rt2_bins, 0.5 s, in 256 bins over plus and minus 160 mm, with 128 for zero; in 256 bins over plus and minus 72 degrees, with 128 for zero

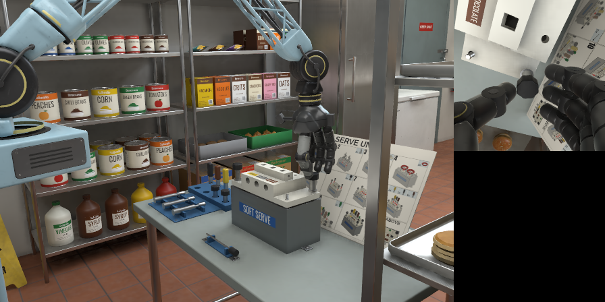R 720 -315 216, 6 -3 -100, 99 13 5, 34, tips 0 -29 176, 30 28 178, 0 28 178, -30 27 178. Base. Camera -203 -892 527, 69 68 -23, 70 -72 -3

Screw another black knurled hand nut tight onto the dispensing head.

0 128 127 128 128 128 222 198 128 128 128 128 128 128 128 128 128 128 128 128 128 128 128
